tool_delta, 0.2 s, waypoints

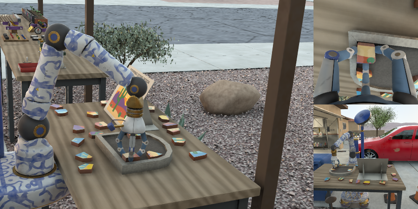R -55 658 1476, -3 100 -5, -3 4 100, 44, tips 0 -29 146, 27 16 146, -26 15 146. Base. Camera 709, 2 30 95, 100 -6 0

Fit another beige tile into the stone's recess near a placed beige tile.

R500499501500500500485t500516494i479486490m521488491 B500500500
